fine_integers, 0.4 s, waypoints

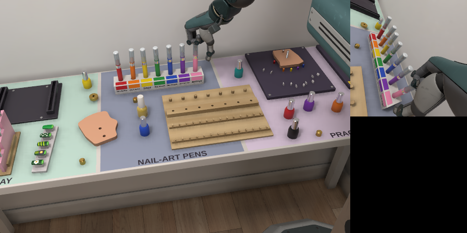R 455 315 108, 1 0 -100, 79 61 1, 13, tips 13 14 125, 21 41 64, 6 42 66. Base. Camera -391 500 674, 72 -9 -68, -17 -98 -5
45547,31535,10809,13872,28063,114,1311,1328,1351,12455,2074,4148,6391,598,4175,6613,0,0,0

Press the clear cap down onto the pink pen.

42853,31528,16037,13580,28293,35,1330,1318,1338,12452,2089,4126,6353,595,4189,6701,3,0,-1
